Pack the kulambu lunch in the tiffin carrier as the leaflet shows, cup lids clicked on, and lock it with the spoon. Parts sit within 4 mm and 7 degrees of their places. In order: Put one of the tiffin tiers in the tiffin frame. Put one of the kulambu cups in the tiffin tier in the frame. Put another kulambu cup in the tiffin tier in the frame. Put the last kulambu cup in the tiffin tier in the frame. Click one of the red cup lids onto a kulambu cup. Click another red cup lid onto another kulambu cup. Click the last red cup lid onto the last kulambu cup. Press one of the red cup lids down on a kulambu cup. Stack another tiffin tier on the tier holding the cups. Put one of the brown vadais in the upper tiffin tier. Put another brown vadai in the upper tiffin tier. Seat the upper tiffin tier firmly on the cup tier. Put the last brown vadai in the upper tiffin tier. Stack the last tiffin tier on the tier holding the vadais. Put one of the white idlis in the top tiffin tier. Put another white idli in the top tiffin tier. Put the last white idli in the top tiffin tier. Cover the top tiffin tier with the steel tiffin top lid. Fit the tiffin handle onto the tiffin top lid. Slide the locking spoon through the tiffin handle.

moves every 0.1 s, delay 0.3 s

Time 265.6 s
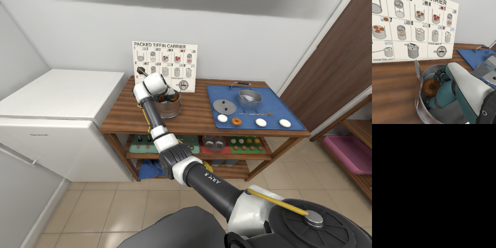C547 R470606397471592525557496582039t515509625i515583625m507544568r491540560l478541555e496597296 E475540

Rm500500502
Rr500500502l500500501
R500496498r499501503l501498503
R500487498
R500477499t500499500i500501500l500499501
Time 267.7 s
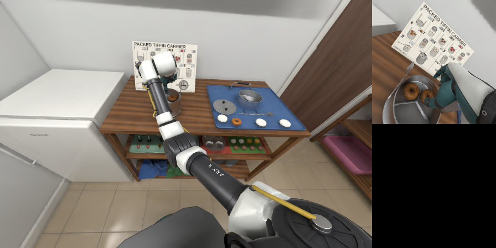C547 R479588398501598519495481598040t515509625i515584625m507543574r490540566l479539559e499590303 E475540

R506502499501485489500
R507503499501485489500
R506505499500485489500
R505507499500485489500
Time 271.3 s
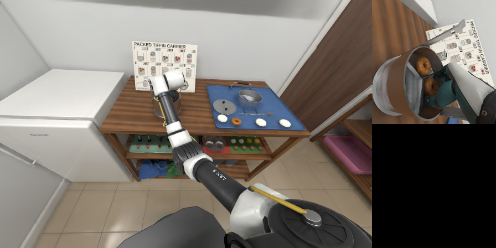C547 R486606399527592529440493580032t515513624i515578625m507543569r490540562l479540555e506599300 E475540

R499497495
R499498495
R499499495
R499499496
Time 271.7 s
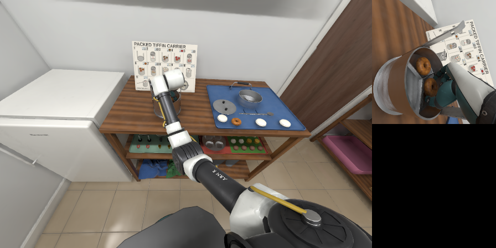C547 R486606399527592529440493580032t515513624i515578625m507543567r490541560l478541554e506600300 E475540

hold
hold
hold
hold
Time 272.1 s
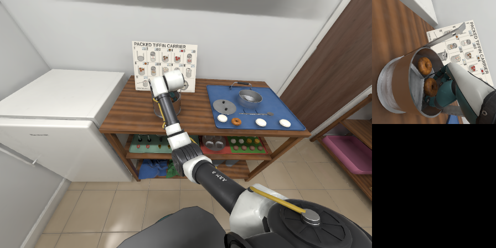C547 R485606397527592529440493580032t515513624i515578625m507543567r490541560l478541554e506600299 E475540

hold
Rt500503500i501497500
Rt500501500i500499500
Rt500498500i500502500
Rt500496500i500504500
Rt500496500
Ri500504500
Rt500499500m500500504r500500502l500500502
Rt500501500m500500505r500501503l500500503
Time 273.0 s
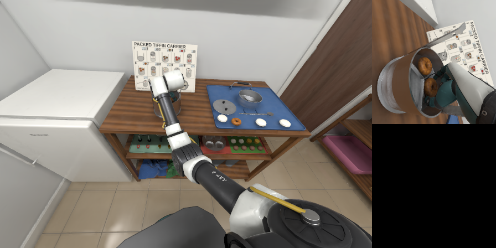C547 R485606397527592529440493580035t515511624i515580625m507543567r490541560l478541554e506601299 E475540

Rm500500506r500500504
hold
Rr500500502l500500501
Rm500500501r500500502l500500501
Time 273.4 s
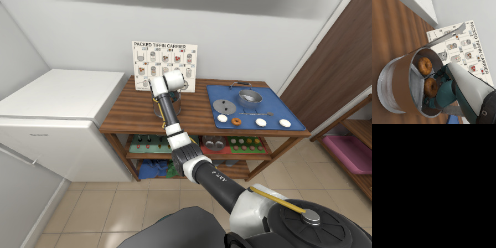C547 R485606397527592529440493580039t515509624i515584625m507543571r490541562l478541556e506601299 E475540

hold
R500492498r500499501
R500481498r500499501l501499501
R500467498t500499500i500502500
R500455496
R506455486500498501500i500501500l500499501
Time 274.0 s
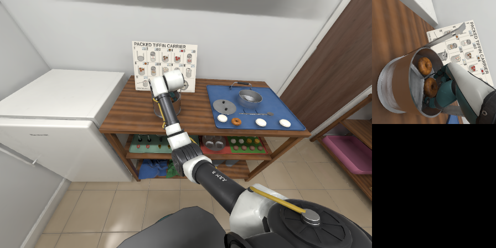C547 R485605397527592529440493580039t515510624i515584625m507543574r490541565l478541558e506600299 E475540

R517463472500494502500t500499500
R525477465498489503500
R528489465497485504500
R528498468495483504500
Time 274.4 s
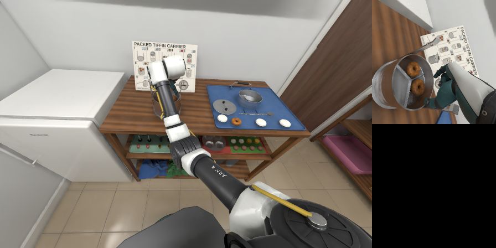C547 R486592396527592529440493579040t515509624i515585625m507543574r490540566l479540559e504594303 E475540

R525502472494482503500
R523503474493481503500
R523505476493481503500
R522506477492482503500
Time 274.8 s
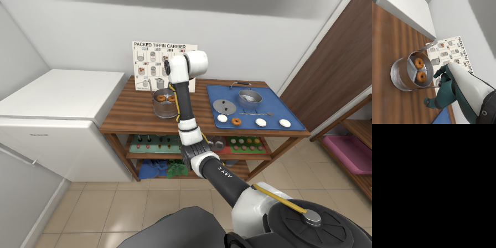C547 R497584382516594531426491566041t515508624i515585625m507543574r490540566l478539559e516601304 E475540

R522507478491482503500
R521507479491482502500
R522507480490483501500
R522507480490483500500
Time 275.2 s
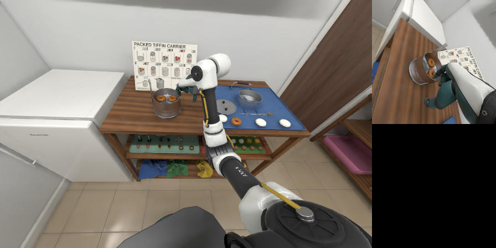C547 R506587372505597525411493545041t515508624i515585625m507543574r490540566l478539559e540604306 E475540

R522509481490483500500
R523510481490483499500
R525511482491483498500
R528513482491483497500
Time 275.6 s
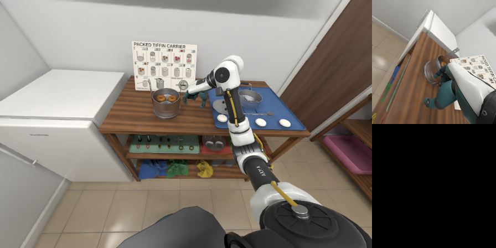C547 R514590363499599512402497522041t515508624i515585625m507543574r490540566l478539559e563599305 E475540

R531516482491483496500
R534518484493485495500
R536518488496489496500
R533516495498494497500
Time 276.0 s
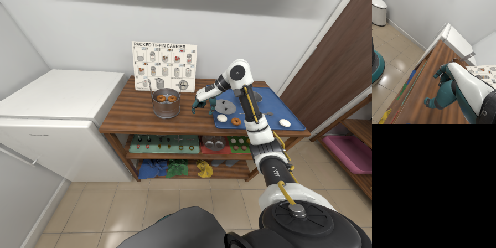C547 R525595355501600500400501497041t515508624i515585625m507543574r490540566l478539559e577594302 E475540

R526512502
R515507505
R506503503
hold
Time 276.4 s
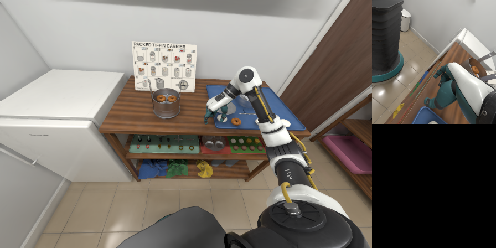C547 R539604350507600493402506480041t515508624i515585625m507543574r490540566l478539559e588589297 E475540

hold
hold
B500497500
B501489500
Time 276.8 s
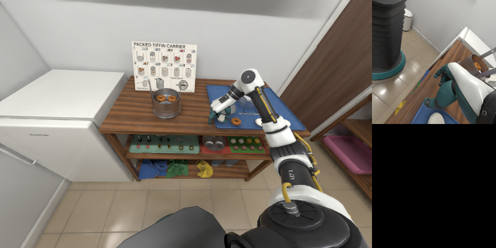C547 R544606352507599493402506480041t515508624i515585625m507543574r490540566l478539559e590588296 E475540

B502477500
B502466499
B502459499
B503454499
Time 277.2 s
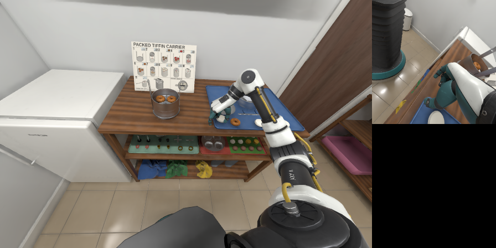C547 R544606352508599493402506480041t515508624i515585625m507543574r490540566l478539559e590588296 E475540

R499497498 B503453499
B503457499
B503464500
B502472500
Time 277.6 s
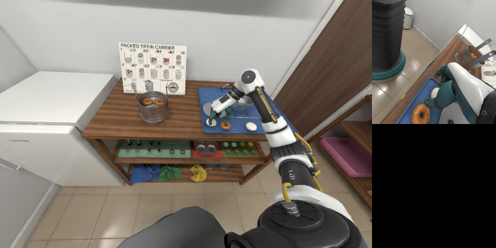C547 R544606352507599493402506480041t515508624i515585625m507543574r490540566l478539559e588588295 E475540

B501483500
hold
hold
hold
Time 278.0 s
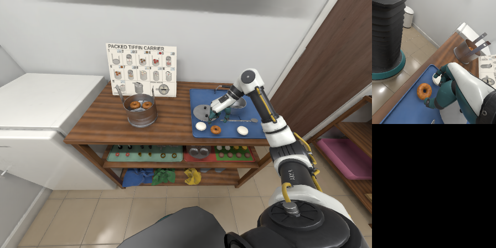C547 R543606351507599493402506480041t515508624i515585625m507543574r490540566l478539559e588588295 E475540

hold
hold
hold
hold
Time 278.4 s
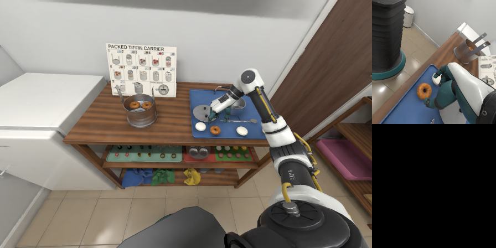C547 R544606352508599493402506480041t515508624i515585625m507543574r490540566l478539559e590588296 E475540

hold
hold
hold
hold
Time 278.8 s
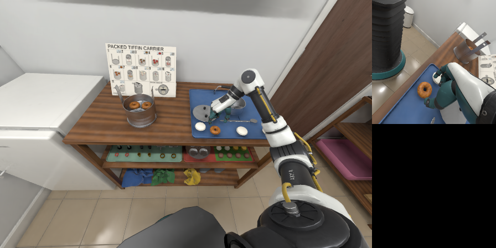C547 R544606352507599493402506480041t515508624i515585625m507543574r490540566l478539559e590588296 E475540

R500508499
R500517498
R500521498
R499519498
R499516499
